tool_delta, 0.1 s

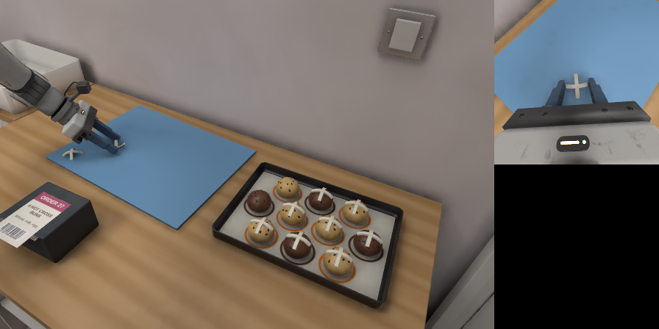R -334 530 733, 66 74 12, 19 -1 -98, 46. Base. Camera 558, 2 63 78, 100 -4 0

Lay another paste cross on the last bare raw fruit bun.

R510500490500496501499 B500500500
